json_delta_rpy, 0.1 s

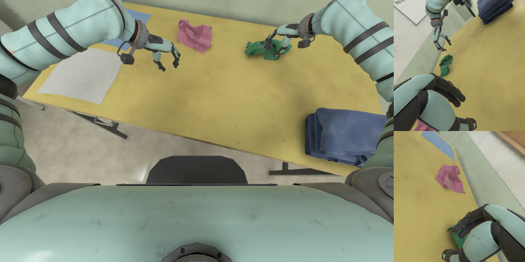R 604 -305 928, 4 3 -100, 83 55 5, 30, tips 13 18 105, 18 61 105, 4 61 105. L 489 96 962, 2 -5 -100, -38 92 -5, 30, tips 13 -18 105, 17 -61 105, 4 -61 106. Base. Head 0 63. Camera 126 -1 1326, 32 0 -95, 0 -100 0

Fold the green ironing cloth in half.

{"right": {"position": {"x": 6.9, "y": -6.1, "z": -4.5}, "rotation": {"roll": -0.1, "pitch": 0.1, "yaw": -3.6}, "grip": 0.38}, "left": {"position": {"x": -0.2, "y": -1.2, "z": -1.5}, "rotation": {"roll": 0.2, "pitch": 0.0, "yaw": 1.1}}}
